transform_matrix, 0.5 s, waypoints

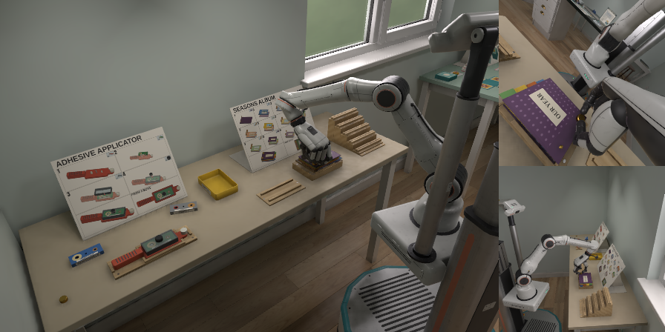R 465 285 59, 0 1 -100, -85 -53 0, 6, tips 22 46 155, 26 83 157, 9 64 89, -15 61 80, -32 59 73. Base. Camera -716 944 924, 80 -25 -54, -32 -95 -4
matrix: 0.534 -0.845 0.001 0.465 -0.845 -0.534 0.006 0.285 -0.005 -0.004 -1.000 0.059; gripper: 0.006; thumb: 0.022 0.046 0.155; index: 0.026 0.083 0.157; middle: 0.009 0.064 0.089; ring: -0.015 0.061 0.080; little: -0.032 0.059 0.073
base: 0.000 0.000 0.000

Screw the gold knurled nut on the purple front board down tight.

matrix: 0.531 -0.847 0.001 0.465 -0.847 -0.531 0.007 0.285 -0.005 -0.004 -1.000 0.059; gripper: 0.013; thumb: 0.022 0.041 0.155; index: 0.025 0.088 0.156; middle: 0.009 0.063 0.092; ring: -0.014 0.060 0.080; little: -0.031 0.058 0.074
